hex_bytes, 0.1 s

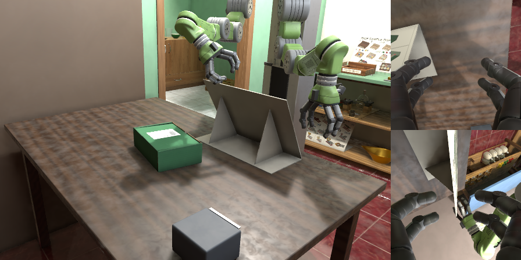R 134 236 1216, 66 73 -20, 68 -47 57, 52, tips 18 -34 134, 18 34 134, -18 34 134, -18 -35 134. L 414 363 999, 0 100 0, 46 0 -89, 76, tips 19 46 146, 18 -46 146, -18 -46 146, -18 46 147. Base. Camera 544, 1 35 94, 100 -2 0

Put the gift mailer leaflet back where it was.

89F7EC73E8008008009538008008008008008008008008008008008007FE7FC7FD800800800665800800800800800800800800800800800800800800800
